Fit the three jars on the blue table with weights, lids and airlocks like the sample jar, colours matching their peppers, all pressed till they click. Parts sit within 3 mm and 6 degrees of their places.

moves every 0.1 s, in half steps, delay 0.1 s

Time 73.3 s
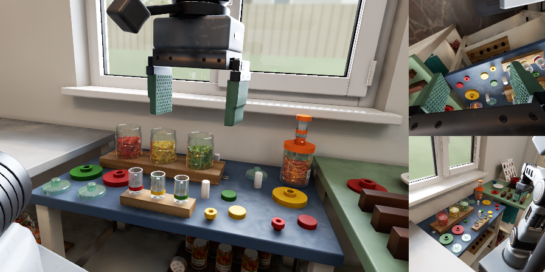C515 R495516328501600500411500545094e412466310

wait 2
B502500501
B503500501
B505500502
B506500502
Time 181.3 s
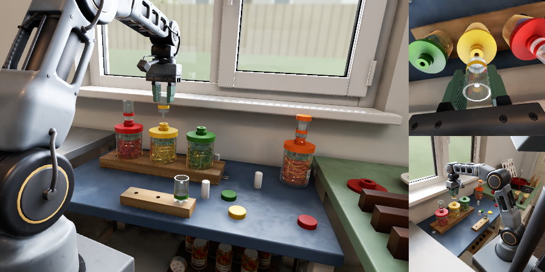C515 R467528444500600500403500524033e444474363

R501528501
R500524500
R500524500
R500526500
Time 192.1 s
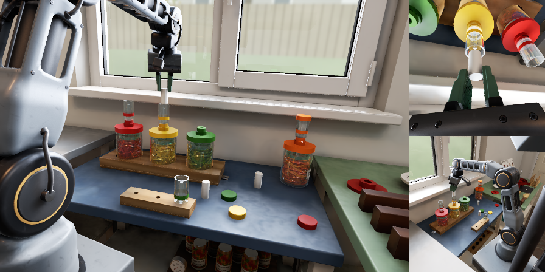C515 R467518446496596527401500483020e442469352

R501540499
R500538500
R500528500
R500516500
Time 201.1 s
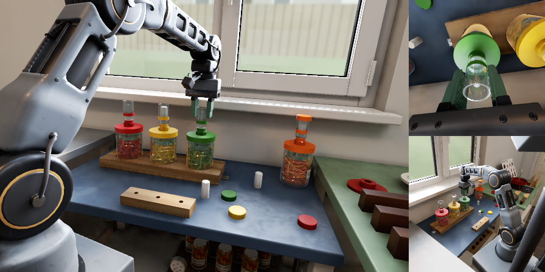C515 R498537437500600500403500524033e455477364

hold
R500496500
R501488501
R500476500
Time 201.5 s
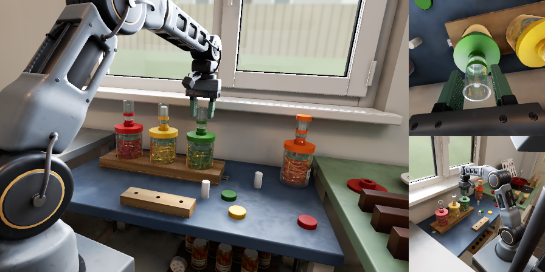C515 R498537437500600500403500524042e455477364

R500464500
R501456499500500500495
R507454499
R516458494
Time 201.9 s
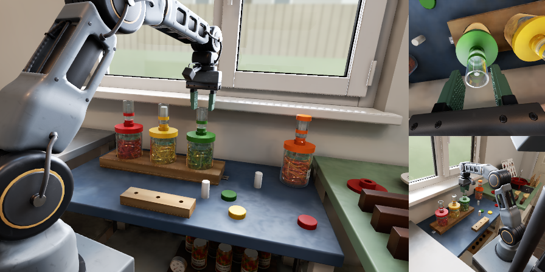C515 R498531437500600500403500524042e455477364

R537474485
R559494476
R578520469
R585540468
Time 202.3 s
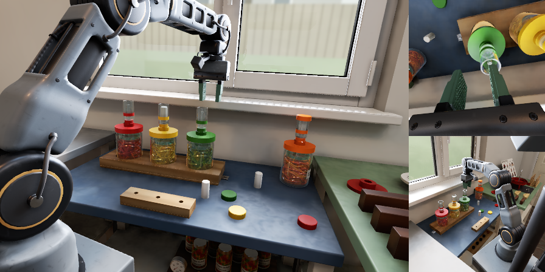C515 R505524434500600500403500524037e458478363

R586552467
R586556467
R582562465
R579568468
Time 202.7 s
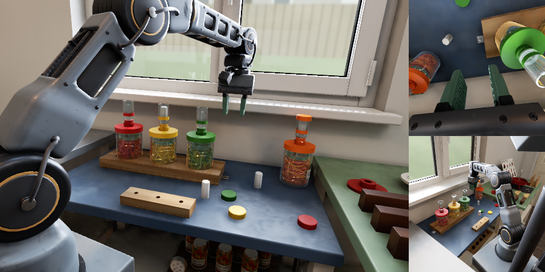C515 R523534427500600500403500524037e466482364

R569576472
R560584477
R545590484
R532592487
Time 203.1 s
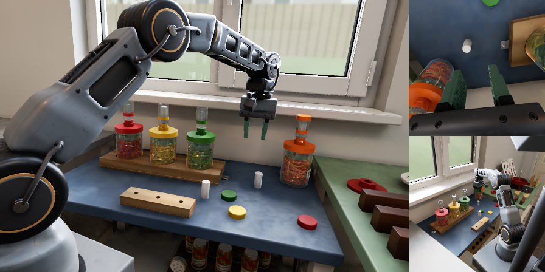C515 R537549421500600500403500524037e475488365

R517578492
R507556496
R501530499
hold
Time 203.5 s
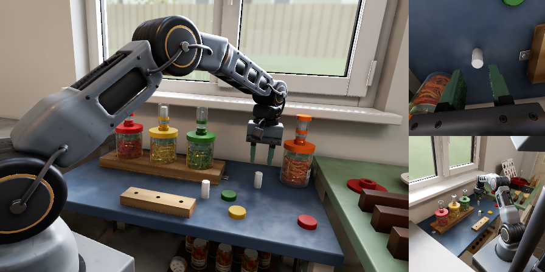C515 R542565419500600500403500524037e480493366

hold
hold
hold
R500518500500500500494
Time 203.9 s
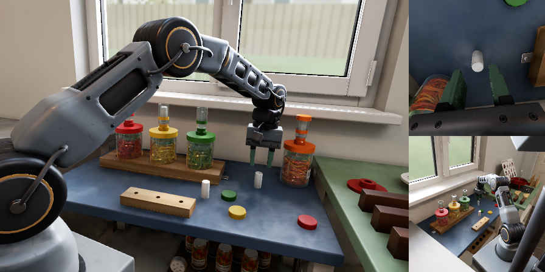C515 R542567419500600500403500524037e480493366

R500534503
R500540503
R500532500
R499520499
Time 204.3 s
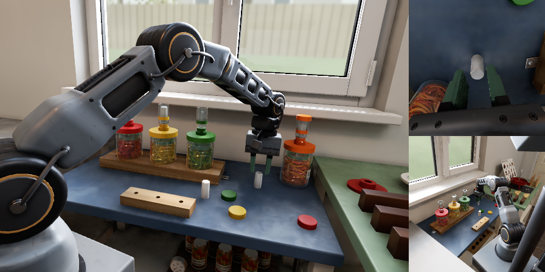C515 R542573420500600500403500524031e481495367

hold
hold
R500498500500500500485
hold
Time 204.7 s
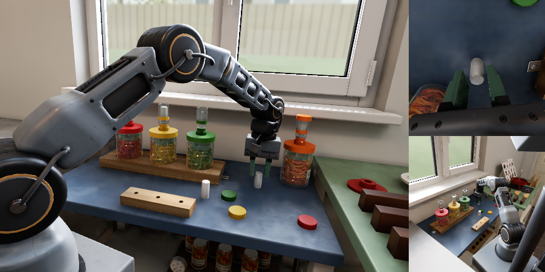C515 R542575419500600500403500524026e481496368

hold
hold
R500496500
R500480500500500500495
R500456500
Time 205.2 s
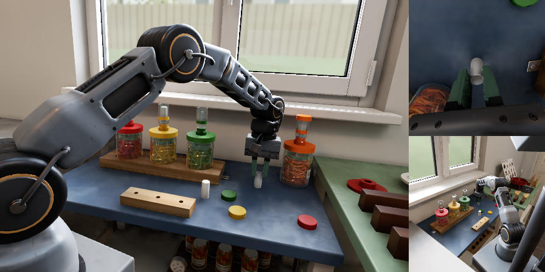C515 R542575419500600500403500524020e481495368

R494428503
R488408505
R477398510
R465400513
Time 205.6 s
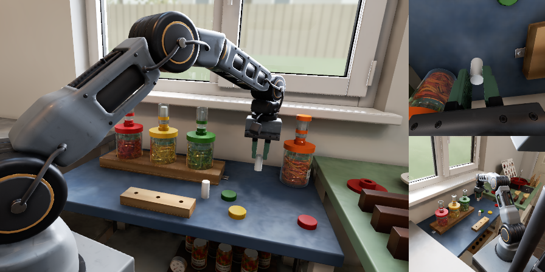C515 R540558420500600500403500524020e478491366

R454404518
R444410522
R435418527
R428424528
